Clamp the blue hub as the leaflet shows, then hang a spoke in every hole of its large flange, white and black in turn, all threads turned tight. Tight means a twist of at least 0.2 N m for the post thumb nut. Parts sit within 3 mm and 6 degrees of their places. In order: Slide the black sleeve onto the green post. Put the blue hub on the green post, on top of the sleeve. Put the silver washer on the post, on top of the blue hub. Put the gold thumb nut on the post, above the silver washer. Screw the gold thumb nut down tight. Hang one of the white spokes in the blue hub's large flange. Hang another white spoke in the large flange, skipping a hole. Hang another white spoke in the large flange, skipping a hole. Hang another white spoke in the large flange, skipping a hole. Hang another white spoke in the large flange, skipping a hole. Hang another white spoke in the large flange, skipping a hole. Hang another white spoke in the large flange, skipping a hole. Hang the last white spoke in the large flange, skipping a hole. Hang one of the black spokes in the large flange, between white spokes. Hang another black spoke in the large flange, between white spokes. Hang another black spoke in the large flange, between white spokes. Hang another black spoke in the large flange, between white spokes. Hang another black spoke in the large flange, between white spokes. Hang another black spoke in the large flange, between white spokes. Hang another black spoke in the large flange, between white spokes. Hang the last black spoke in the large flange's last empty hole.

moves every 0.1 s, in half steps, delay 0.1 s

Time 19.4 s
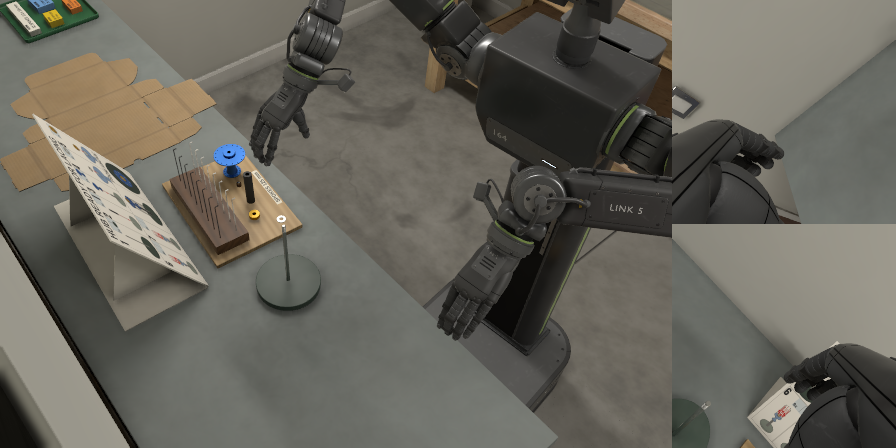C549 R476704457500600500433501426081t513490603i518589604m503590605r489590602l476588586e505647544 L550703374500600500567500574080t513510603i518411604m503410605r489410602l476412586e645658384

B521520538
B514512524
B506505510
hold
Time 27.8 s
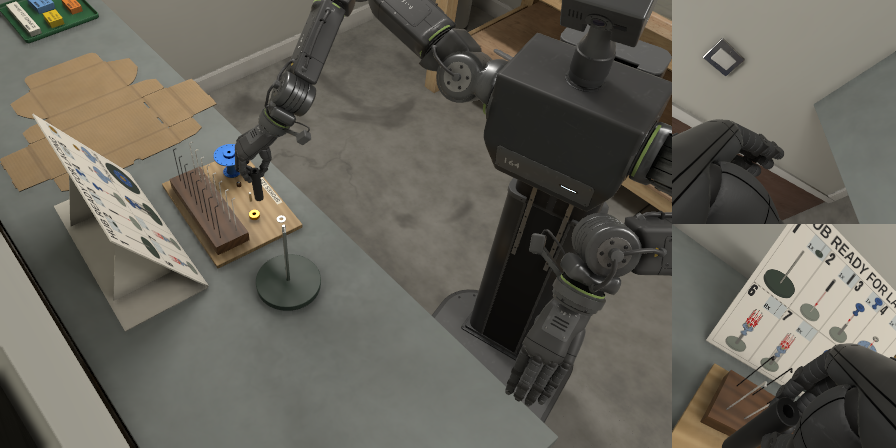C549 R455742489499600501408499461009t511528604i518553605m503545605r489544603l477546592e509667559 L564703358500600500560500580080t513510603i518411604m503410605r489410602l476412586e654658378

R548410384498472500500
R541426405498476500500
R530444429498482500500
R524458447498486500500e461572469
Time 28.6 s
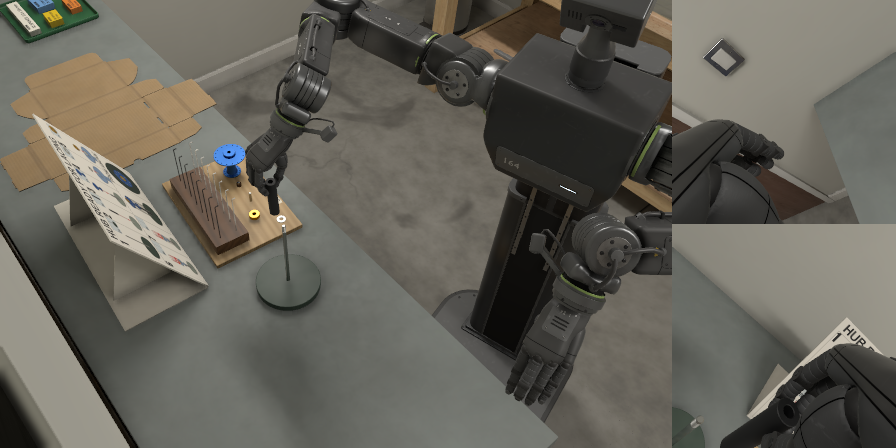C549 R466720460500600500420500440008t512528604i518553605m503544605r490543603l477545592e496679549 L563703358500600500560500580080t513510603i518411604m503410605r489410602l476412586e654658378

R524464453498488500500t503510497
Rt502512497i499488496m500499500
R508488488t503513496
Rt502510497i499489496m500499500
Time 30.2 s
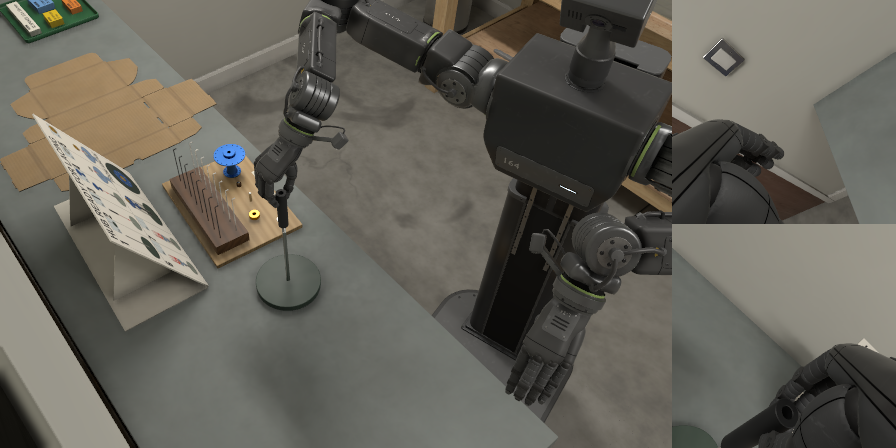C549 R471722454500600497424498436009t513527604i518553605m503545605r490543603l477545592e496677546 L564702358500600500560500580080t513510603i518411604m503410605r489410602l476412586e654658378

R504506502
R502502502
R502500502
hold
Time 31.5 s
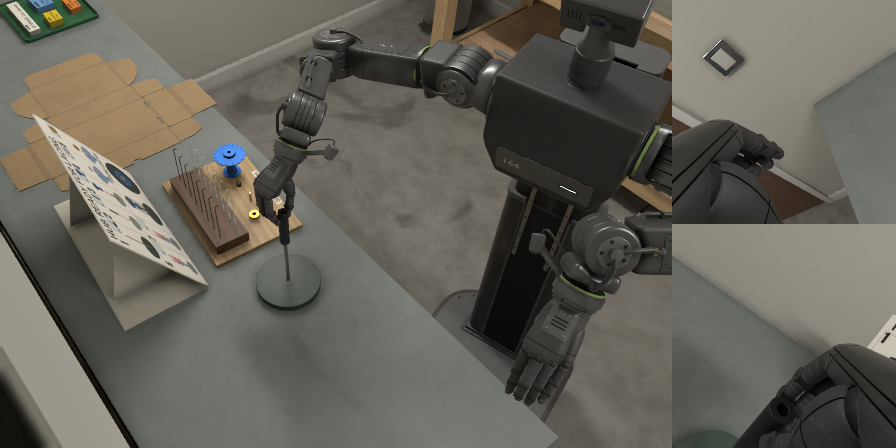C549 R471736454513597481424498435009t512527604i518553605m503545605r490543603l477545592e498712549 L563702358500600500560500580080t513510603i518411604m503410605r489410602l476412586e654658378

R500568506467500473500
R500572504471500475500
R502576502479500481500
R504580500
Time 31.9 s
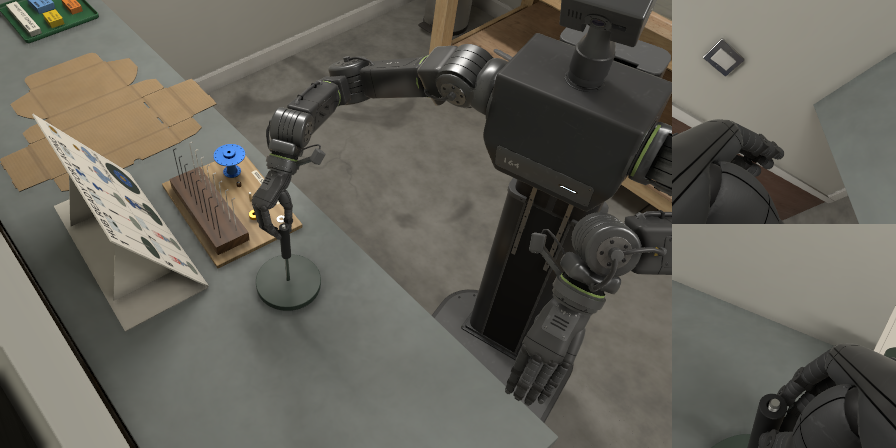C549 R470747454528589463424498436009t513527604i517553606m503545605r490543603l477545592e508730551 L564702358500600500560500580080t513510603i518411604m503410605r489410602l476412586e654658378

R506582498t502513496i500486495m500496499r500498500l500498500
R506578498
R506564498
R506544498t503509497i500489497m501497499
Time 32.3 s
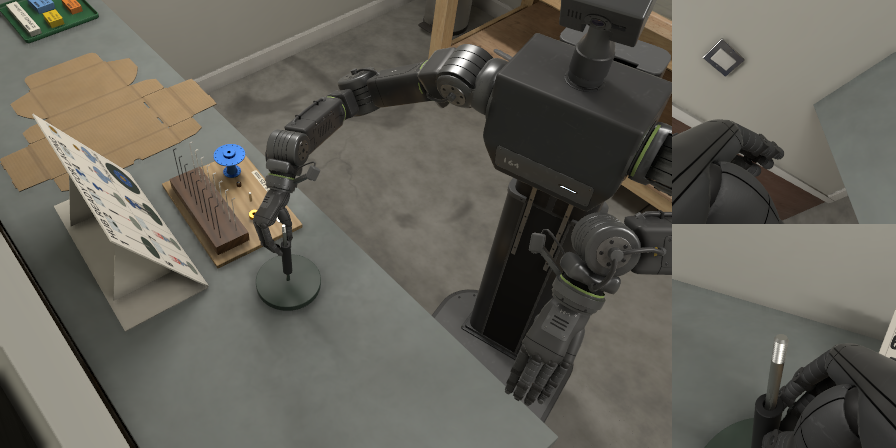C549 R470763455532585459423498436007t511529604i518552606m503545606r489542603l476543592e514738551 L563702358500600500560500580080t513510603i518411604m503410605r489410602l476412586e654658378

R506522498t501503499i500496499m500499499r500501500l500501500
Rt500499500i499501500m500501500
Rt500498500i499501500m500502500r500502500l500502500
R506498498t500498500i499501499m500503500r500503500l500503500
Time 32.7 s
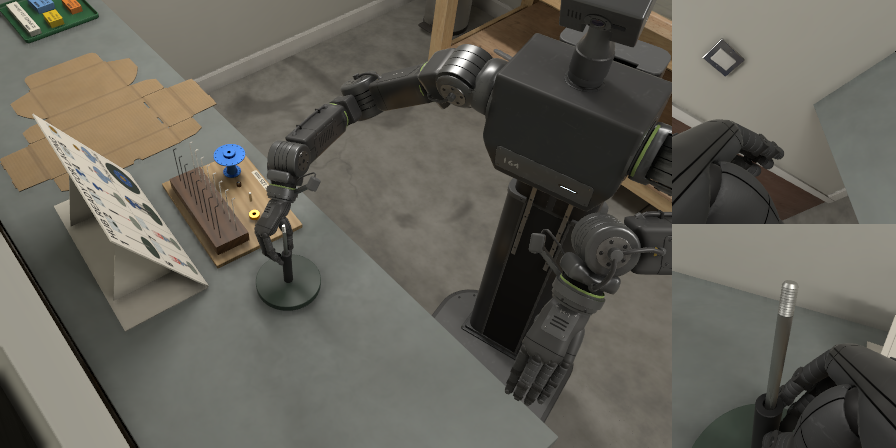C549 R470767455532585459423498436009t511529604i518554606m503546606r489542603l476543592e515739551 L563703358500600500560500580080t513510603i518411604m503410605r489410602l476412586e654658378

Rt500497500i500502499m500503500r500504500l500504500
Rt501494500i500505499m500507499r500508500l500506500
Rt502490500i500510500m500512499r500514500l500513500
Rt502493500i500506500m501512499r500511500
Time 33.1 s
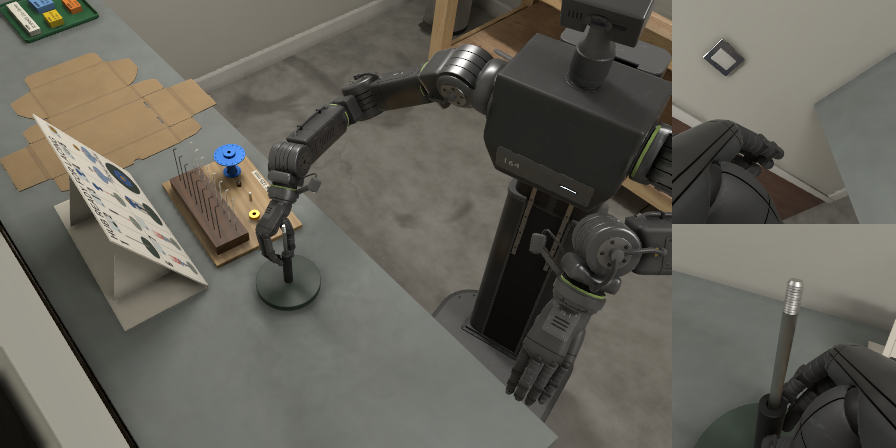C549 R471767454532585459423498436019t511524604i517558605m503552606r489549602l476549592e515739551 L564703358500600500560500580080t513510603i518411604m503410605r489410602l476412586e654658378

Ri500501500m501507500r500509500l500509500
Rr500505500l501506500
hold
hold
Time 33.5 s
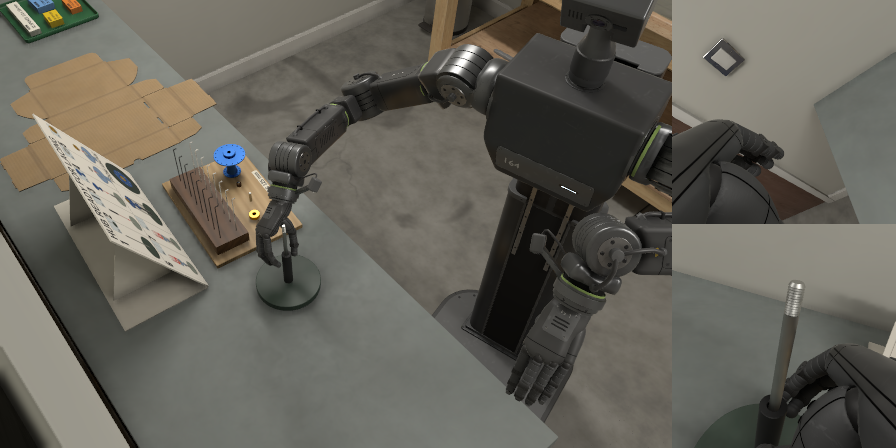C549 R471767454532585459423498436031t512518604i517562605m504561605r489560603l476560592e515739551 L564703358500600500560500580080t513510603i518411604m503410605r489410602l476412586e654658378

Rl500501500
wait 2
Rt500499501i500501501m500499500
Rt500493502i499508502m500493497r500496498l500499500
Rt500484501i498518501m500482483r501481487l502488496
Rt500477499i496523498m501477467r502473469l505473484
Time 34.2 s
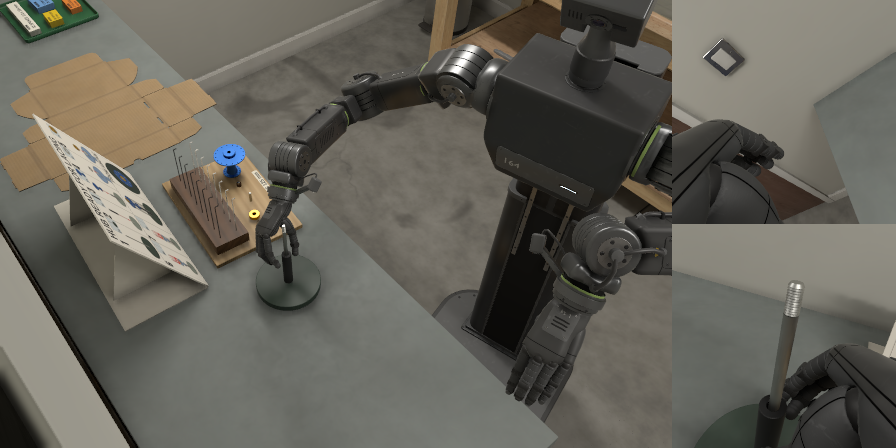C549 R471767454532585459423498436038t512511606i516570607m503552600r490553599l478559591e514739551 L564703358500600500560500580080t513510603i518411604m503410605r489410602l476412586e654658378

Rt501479498i497519497m502484463r502480462l505473469
Ri498510497m501494476r501492469l503484465
Rm500499492r500499486l501496478
Rm500500497
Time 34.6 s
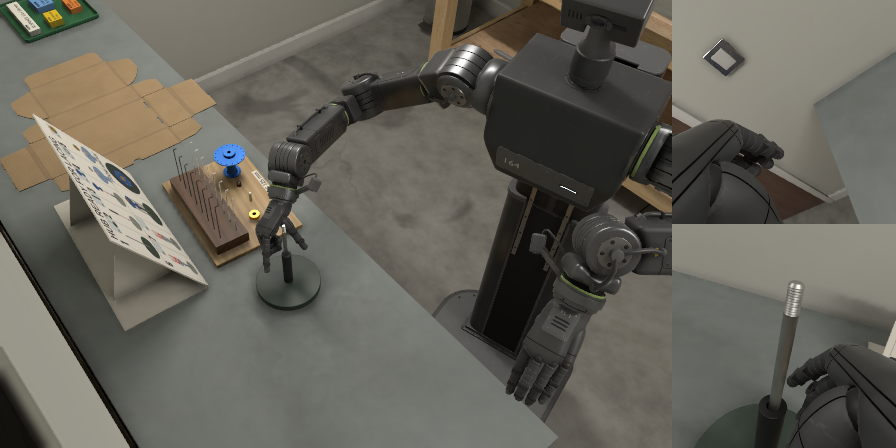C549 R471767454532585459423498436059t513491604i513588604m505536564r491533559l482532554e514739551 L564703358500600500560500580080t513510603i518411604m503410605r489410602l476412586e654658378

Rr500500498
Rl500500498
hold
R496484508r500500499
R489464518t499505501i499496501r500501499l500500498
R485432524t499509500i499488497
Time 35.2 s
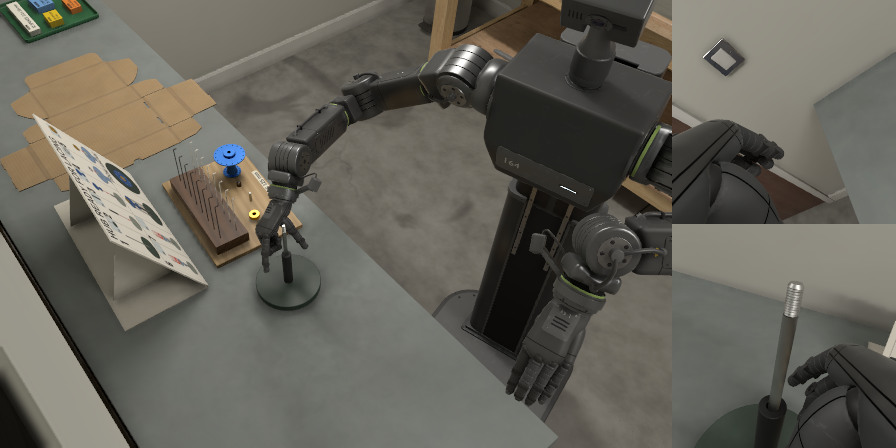C549 R470766455532585459423498436060t513490603i513588604m505536562r492533556l482532552e514738551 L564703358500600500560500580080t513510603i518411604m503410605r489410602l476412586e654658378

R485406524t500512495i500483489
R489382522500502500500t500513488i500486487
R489368524502504502500t501511487i501491491
R480398551508512506500t500509491i500497497
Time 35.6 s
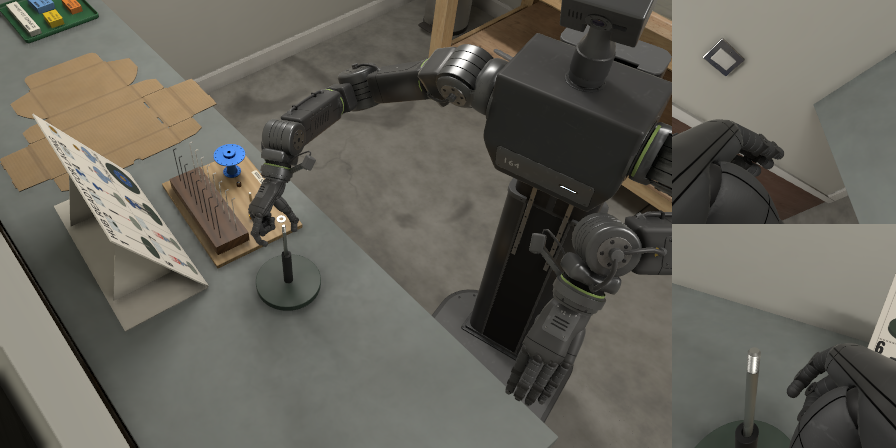C549 R468753458532585459423498436037t513504599i513570595m505536562r492534556l482532550e512733553 L564702358500600500560500580080t513510603i518411604m503410605r489410602l476412586e654658378

R465446587516522511500t500504496i500497499
R454494616520528513500t500503499e536490545
R447522632524532513500i500499500e546492550
R445536636526534513500e546484552
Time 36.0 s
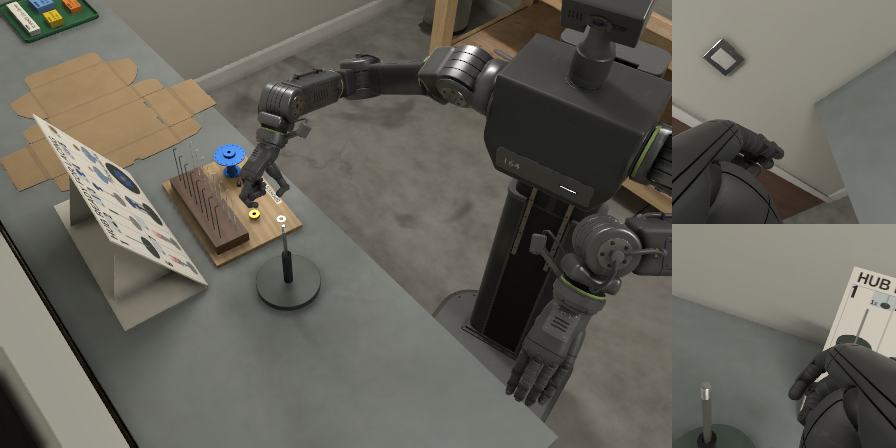C549 R461741473522590462416498446026t513512591i513566591m505536562r492534556l482532550e515729560 L564703358500600500560500580080t513510603i518411604m503410605r489410602l476412586e654658378

R443540636528534511500e542482545
R443542636530534511500e539486537
R441540636530534509500e533492527
R441542636530536509500e525496519
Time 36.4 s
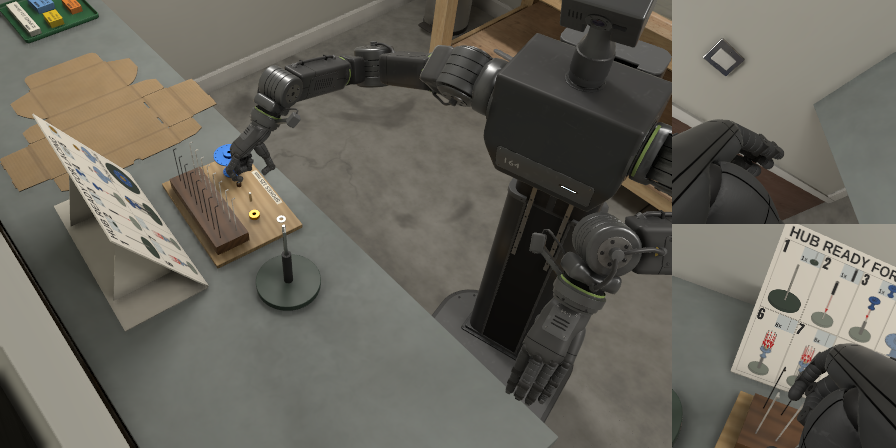C549 R450748496509596473407499463026t513513591i513566591m505536562r492534556l482532550e522727566 L564702358500600500560500580080t513510603i518411604m503410605r489410602l476412586e654658378

R443542636530536507500e520496515
R443542636530536507500e514494512
R443542634530534505500
R450538618528530503500
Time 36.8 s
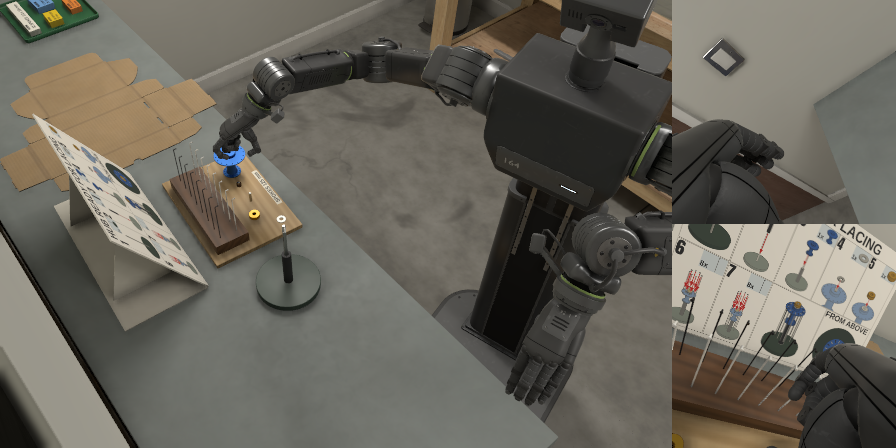C549 R440755519502599487402499483026t513513591i513566591m505536562r492534556l482532550e525726568 L564703358500600500560500580080t513510603i518411604m503410605r489410602l476412586e654658378

R461530597524524503500
R476520563516516501500
R489510534
hold
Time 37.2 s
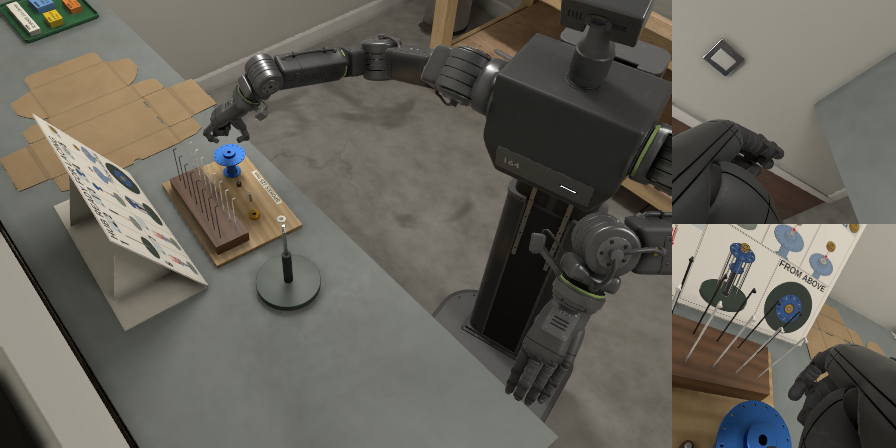C549 R434759533500600498400500495026t513513591i513566591m505536562r492534556l482532550e524726568 L563702358500600500560500580080t513510603i518411604m503410605r489410602l476412586e654658378

hold
hold
R502514500
R502532500
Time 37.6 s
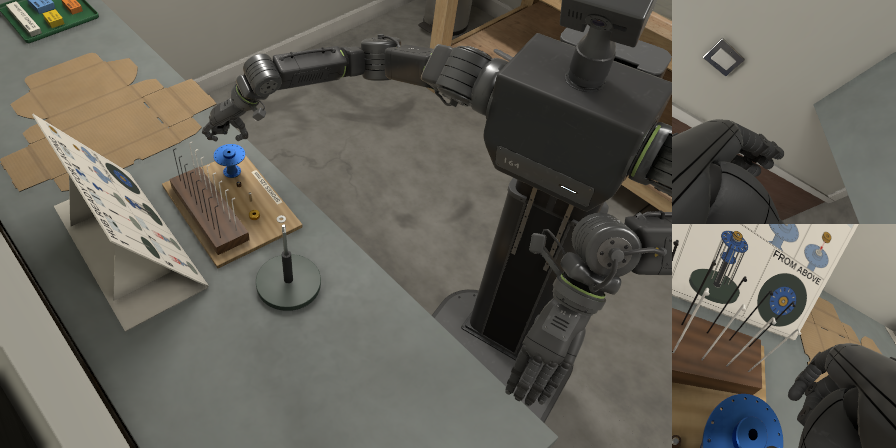C549 R433760535500600500400500496026t513513591i513566591m505536562r492534556l482532550e524725568 L564703358500600500560500580080t513510603i518411604m503410605r489410602l476412586e654658378

R502548500
R504554500
R504546500
R504534500e504504500
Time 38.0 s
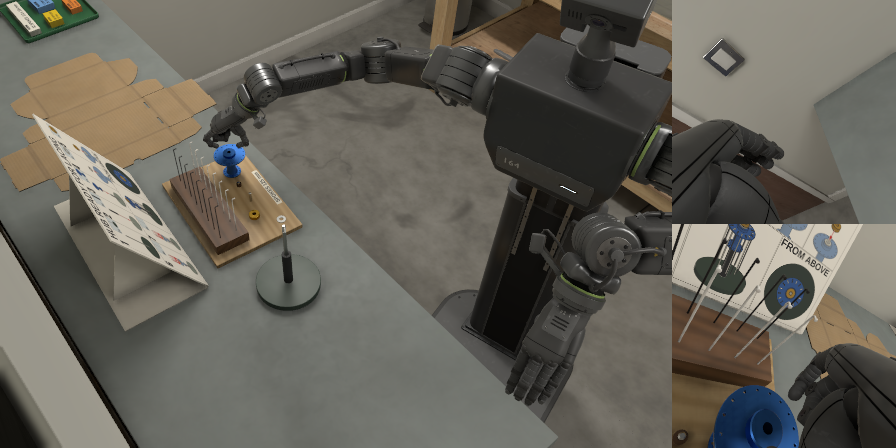C549 R433768535500600500400500496026t513513591i513566591m505536562r492534556l482532550e525728567 L564702358500600500560500580080t513510603i518411604m503410605r489410602l476412586e654658378

R504518502
hold
hold
Rt500502500i500497500
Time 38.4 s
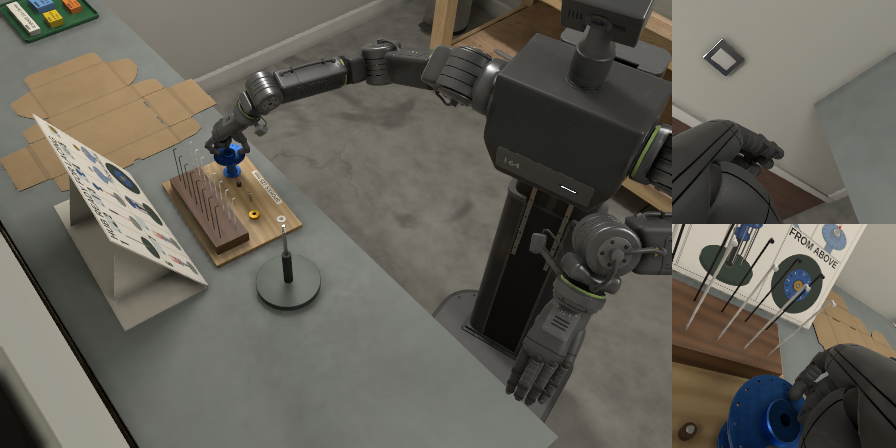C549 R433771535500600500400500496025t513513591i513566591m505536562r492534556l482532550e525728568 L564702358500600500560500580080t513510603i518411604m503410605r489410602l476412586e654658378

Rt500504500i500495500
hold
Ri501496501
Ri501496501
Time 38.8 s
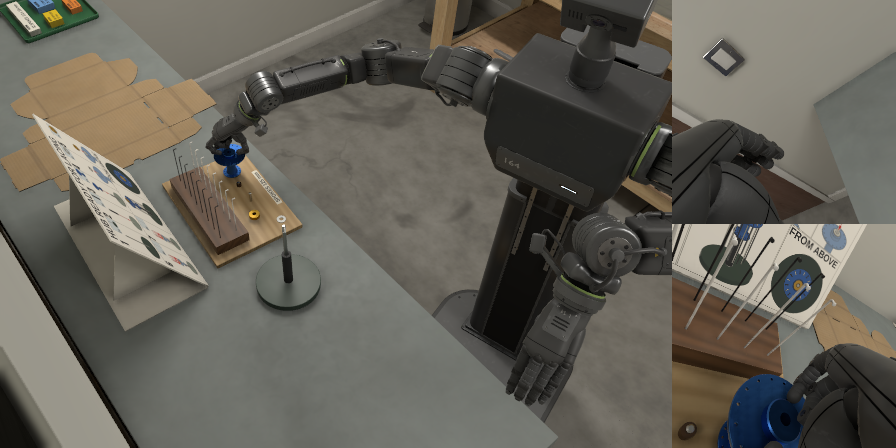C549 R433771535500600500400500496020t513517590i514561591m505536562r492534556l482532550e525728568 L564703358500600500560500580080t513510603i518411604m503410605r489410602l476412586e654658378

Rt501502500i501496501
Rt501502500i500496501
Rt501504500i500496501
Ri499501500
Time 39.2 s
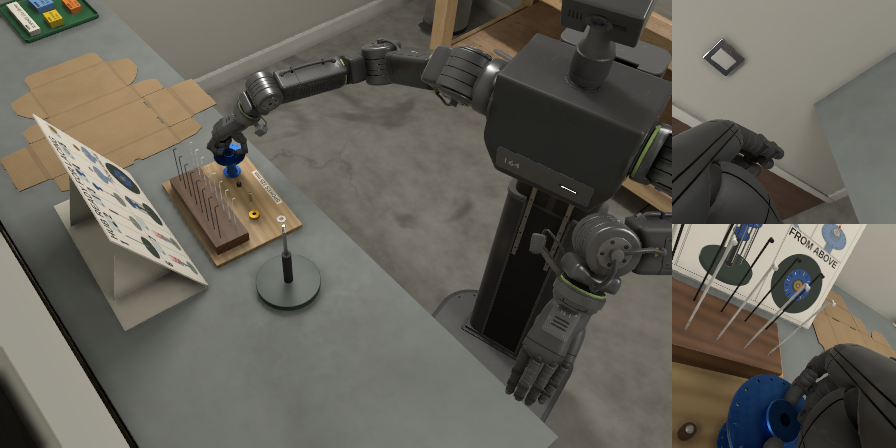C549 R433771535500600500400500496016t514519591i514558591m505536562r492534556l482532550e525728568 L564703358500600500560500580080t513510603i518411604m503410605r489410602l476412586e654658378

Rt500502499i500497499r500500499
Rt500505498i501494498m500500498r500500497l501501498
Rt501508497i502490496m500500497
Ri502491497l501500498
Rt501509497i502490497m500500497r500500498l500500498
Ri501490497r500500498
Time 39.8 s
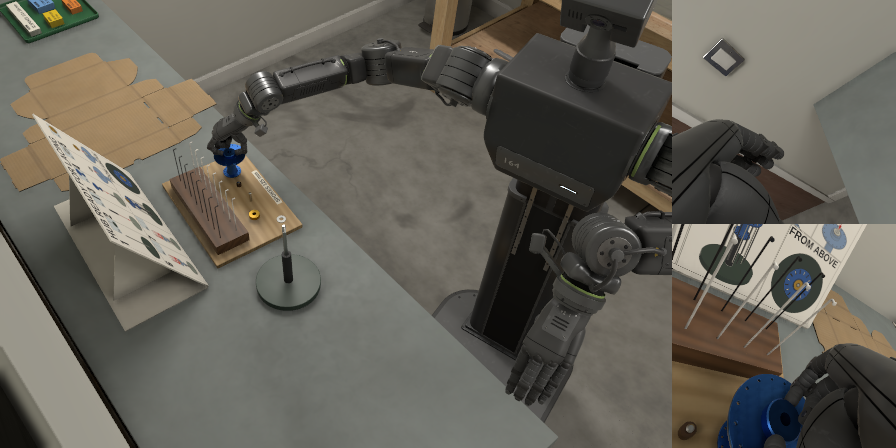C549 R433771535500600500400500496014t514520590i515558591m505536560r492534553l483533548e525728568 L564702358500600500560500580080t513510603i518411604m503410605r489410602l476412586e654658378

Rm500500497r500500498l500500498
Rr500500498
Rm500500497r500500498l500501498
hold
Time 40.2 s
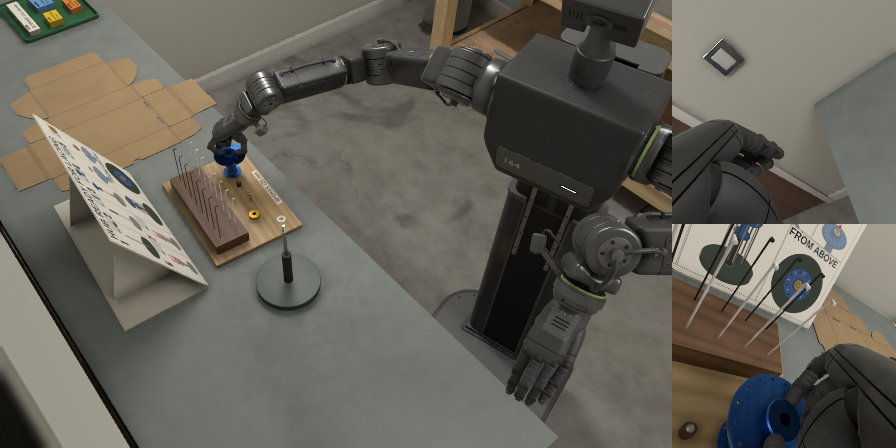C549 R433771535500600500400500496014t514520590i514557591m505536555r492534550l482534545e525728568 L564703358500600500560500580080t513510603i518411604m503410605r489410602l476412586e654658378

R502494500m500500498r500501498l500501498
R502482500
R504464494m500501498r500501498
R511446482500496502500
R522432457500490502500
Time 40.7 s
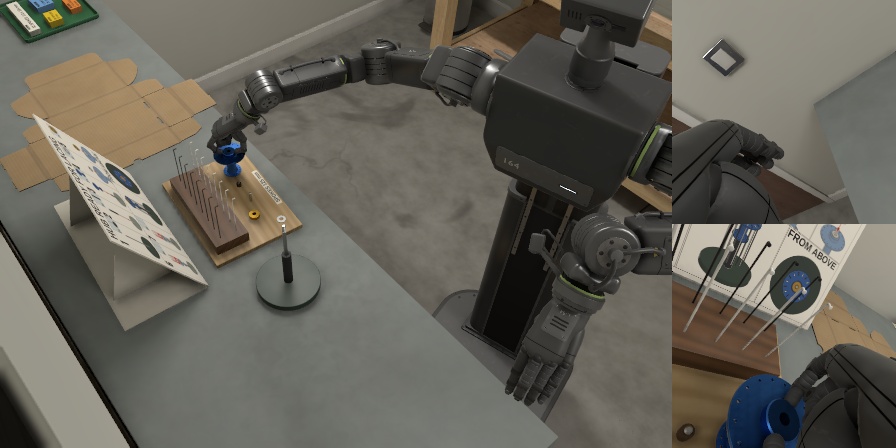C549 R433769535500600500400500496014t515521590i514557592m505537554r492535548l482534544e525727568 L563703358500600500560500580080t513510603i518411604m503410605r489410602l476412586e654658378

R537426423500482500500
R548426396500476500500
R552428382500472500500e470474493
R554428376500470500500e462468491
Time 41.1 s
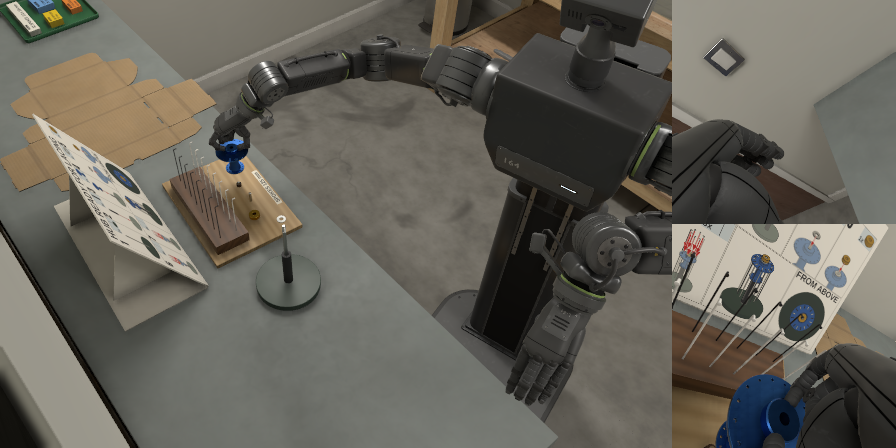C549 R438756521499600500401499486014t515521590i514557592m505537553r492535547l482534543e522724568 L564702358500600500560500580080t513510603i518411604m503410605r489410602l476412586e654658378

R554426376500470500500e452448490
R556426376500470498500t499508497r500501499l500501499e445442484
R556428376500470498500e439438476
R558428374498470498500e435440466
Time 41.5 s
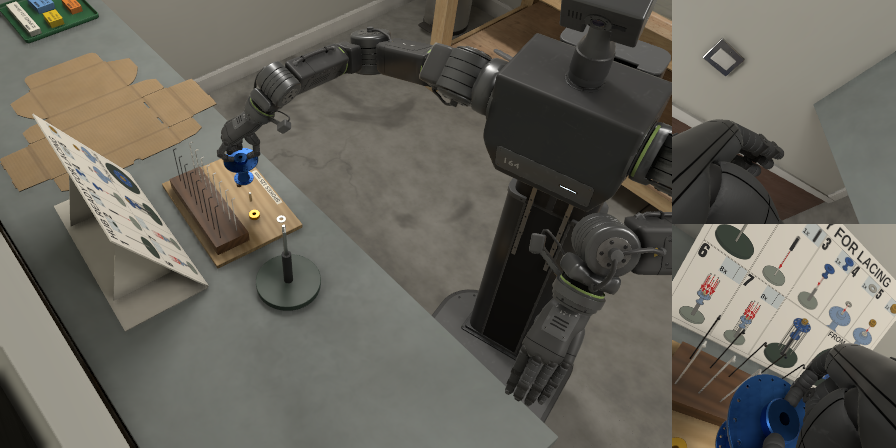C549 R447744501499600500405499469014t515521590i514557592m505537553r492536547l482535543e514716566 L564702358500600500560500580080t513510603i518411604m503410605r489410602l476412586e654658378

R556428374498470500500
R556428374498470500500
R556426376500470500500
R556426376500470498500
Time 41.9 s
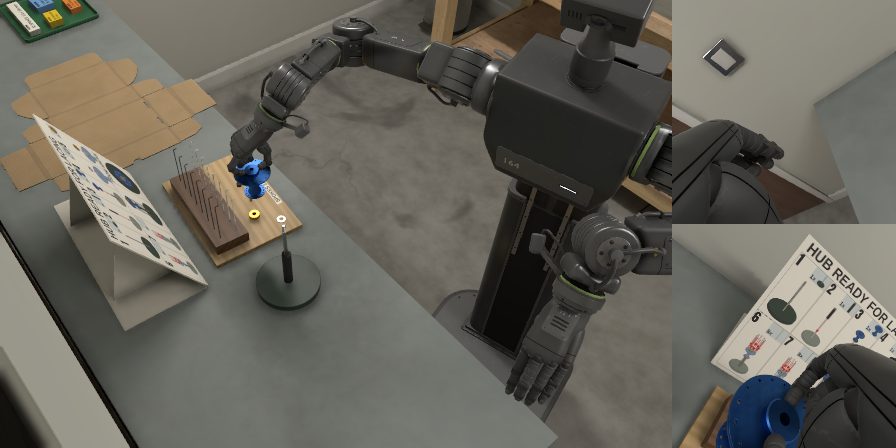C549 R456733479499600500411499453014t514521590i514557592m505537553r492536547l482535542e502705558 L564703358500600500560500580080t513510603i518411604m503410605r489410602l476412586e654658378

R556426376500470500500
R552432388498474500500
R545444406498478500500
R532460435498484500500
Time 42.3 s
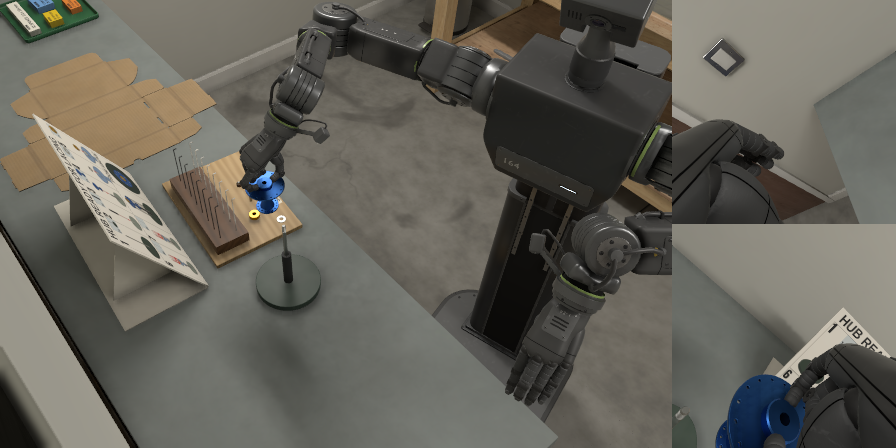C549 R464723461499600501419500441014t514521590i514557592m505537553r492536547l482535542e495692549 L564703358500600500560500580080t513510603i518411604m503410605r489410602l476412586e654658378

R519476465
hold
hold
hold
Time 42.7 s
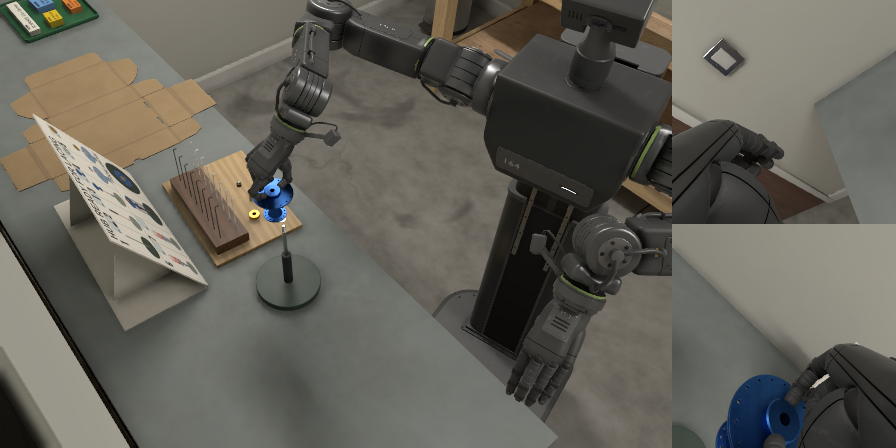C549 R467718453499600500424500436014t514521590i514557592m505537553r492536547l482535542e492685543 L564703358500600500560500580080t513510603i518411604m503410605r489410602l476412586e654658378

hold
R508508500498500500500
R514518502
R520526503
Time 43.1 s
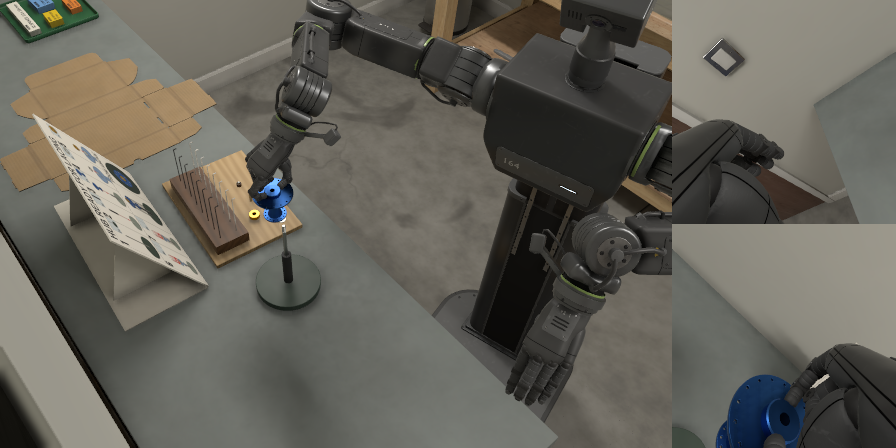C549 R468719453500600500424499436014t514521590i514557592m505537553r492536547l482535542e492686544 L564703358500600500560500580080t513510603i518411604m503410605r489410602l476412586e654658378

R522530503498500502500
R518526503t499508497i502489495
R512522502
R508516502
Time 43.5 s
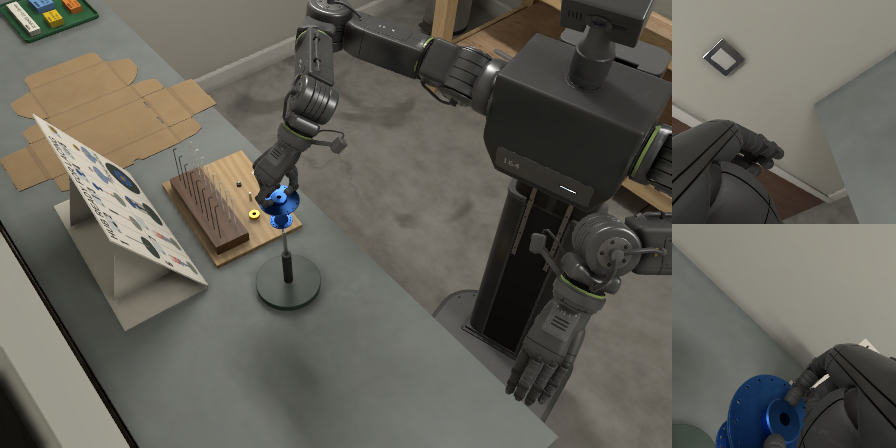C549 R470724453499600499424498436014t514521591i514557592m505537553r492536547l482535542e493688545 L564702358500600500560500580080t513510603i518411604m503410605r489410602l476412586e654658378

R504512502
R504510500
R502508500
hold
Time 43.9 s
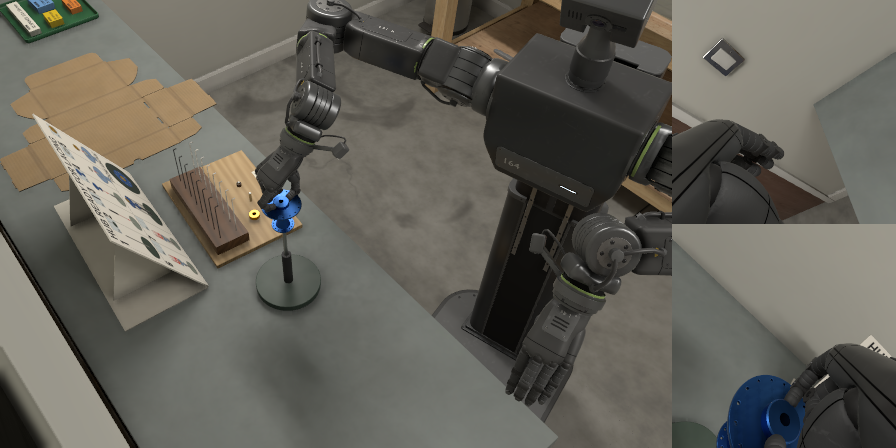C549 R471726453499600499424498436014t514521591i514557592m505537553r492536547l482535542e493688545 L564703358500600500560500580080t513510603i518411604m503410605r489410602l476412586e654658378

R502502502
hold
R504498502
hold
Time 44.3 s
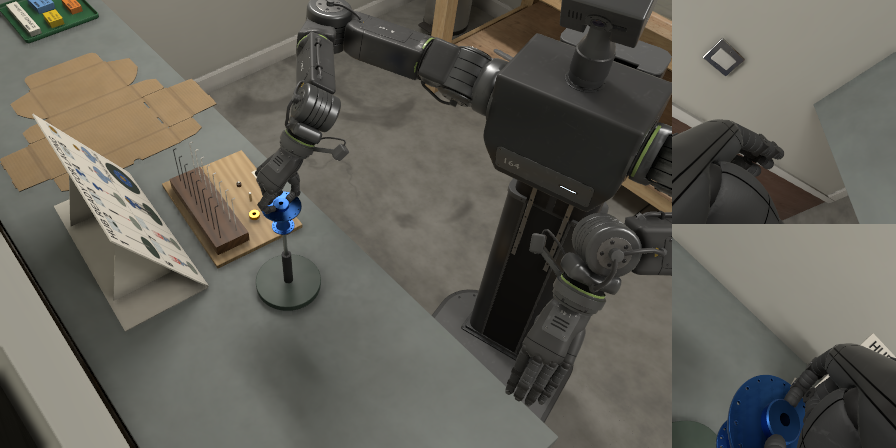C549 R471727453499600499424498436014t514521591i514557592m505537553r492536547l482535542e493689545 L564703358500600500560500580080t513510603i518411604m503410605r489410602l476412586e654658378

hold
R504512500
R504528500
R504544500
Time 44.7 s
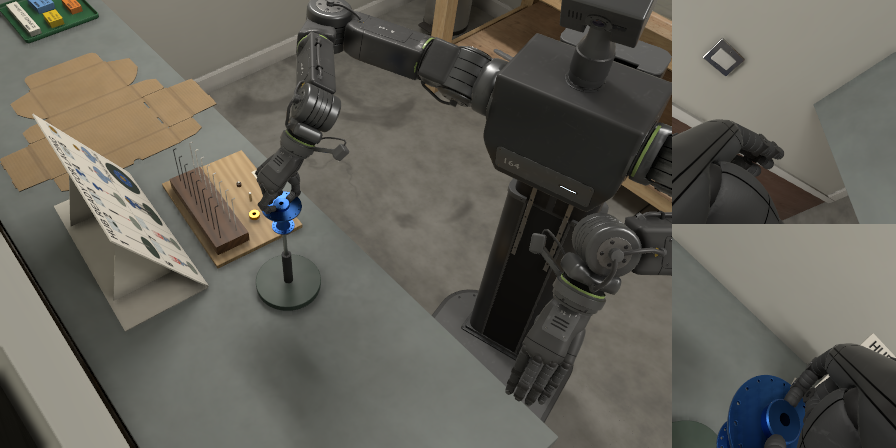C549 R471728453499600499424498436014t514521591i514557592m505537553r492536547l482535542e493689545 L564703358500600500560500580080t513510603i518411604m503410605r489410602l476412586e654658378

R504552502
R504554500
R504554502
R504554500
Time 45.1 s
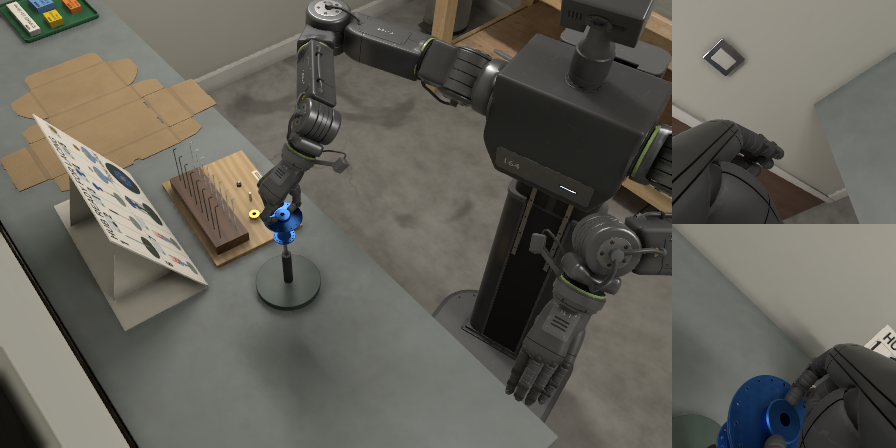C549 R471737453499600499424498436014t513521591i514557592m505537553r492536547l482535542e493690545 L564703358500600500560500580080t513510603i518411604m503410605r489410602l476412586e654658378

R504552500
R504542500
R502530502t500506498i502492496
R502516502t500502499i500497499
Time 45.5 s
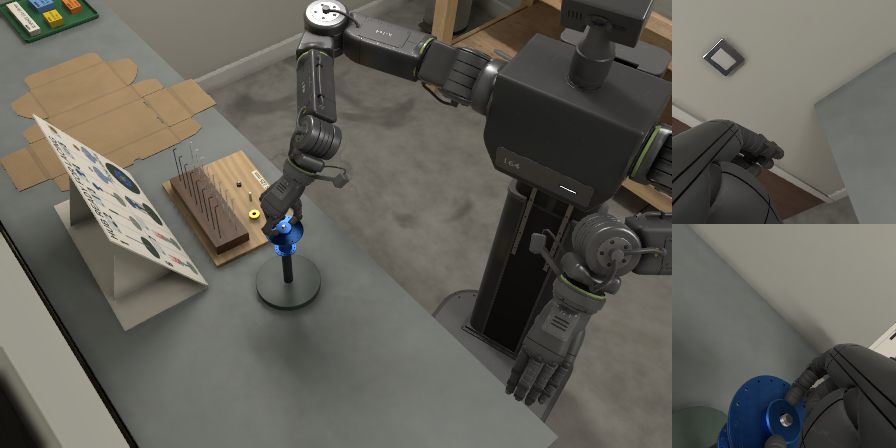C549 R471746453499600499424498436014t513521591i514557592m505537553r492536547l482535542e492690544 L564703358500600500560500580080t513510603i518411604m503410605r489410602l476412586e654658378

Rt500499500i500501500
R504500500t500498500
Rt500498500i500502500
Rt500497500i500502500
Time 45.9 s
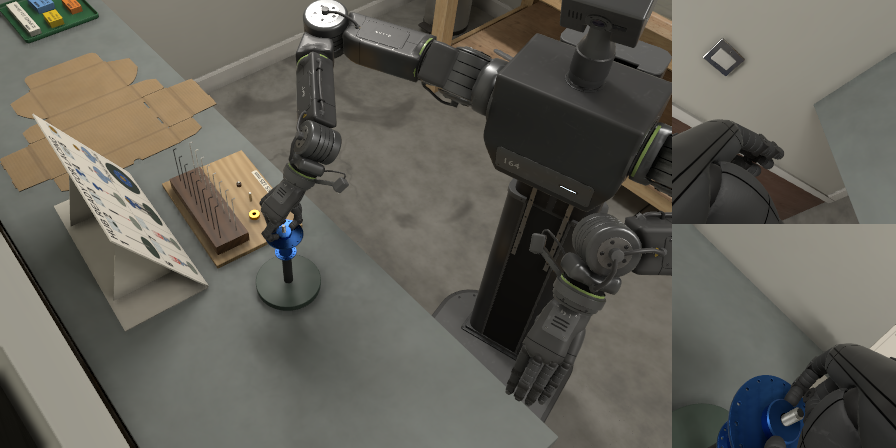C549 R471747453499600499424498436017t513519591i514559592m505537553r492536547l482535542e492690544 L564702358500600500560500580080t513510603i518411604m503410605r489410602l476412586e654658378

Rt500494500i499506500m500500501r500499501l500499501
Rt499494500i499508500m500499505r500497503l501498502
Rt500494500i499508500m500500505r500499505l500499503
Rm500500504r500499504l501498504
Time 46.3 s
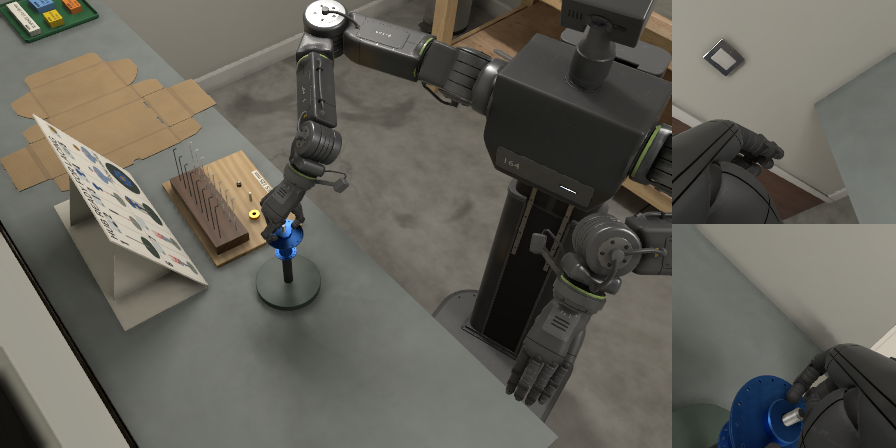C549 R471747453499600499424498436024t513514590i514564592m505537554r492534548l482534543e492690544 L564703358500600500560500580080t513510603i518411604m503410605r489410602l476412586e654658378

Rt501499500i500501500m500500504l500499505
Rt500501500i500498500m500500507r500500504l500499504
Rt500503499i500496499m500500505
Rt500507499i501493498m501500500r500501500l501501499
